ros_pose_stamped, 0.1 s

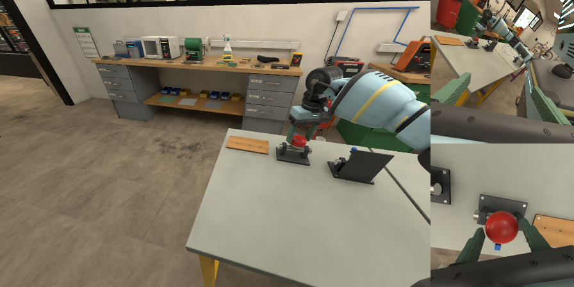R 618 -405 93, 0 1 -100, 2 100 1, 66. L 341 233 314, 5 -97 -24, -91 -14 38, 110. Base. Camera 213 -16 431, 78 -14 -61, -18 -98 0
right_pose: {position: {x: 0.6182, y: -0.4049, z: 0.0925}, orientation: {x: 0.012, y: 1.000, z: 0.007, w: 0.002}}
right_gripper: {position: 0.0657}
left_pose: {position: {x: 0.3406, y: 0.2331, z: 0.3145}, orientation: {x: 0.668, y: -0.414, z: 0.353, w: 0.507}}
left_gripper: {position: 0.1100}
base: {forward: 0.0000, left: 0.0000, turn_left: 0.000}

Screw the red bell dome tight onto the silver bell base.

right_pose: {position: {x: 0.6183, y: -0.4050, z: 0.0924}, orientation: {x: 0.012, y: 1.000, z: 0.007, w: 0.002}}
right_gripper: {position: 0.0435}
base: {forward: 0.0001, left: 0.0002, turn_left: 0.000}
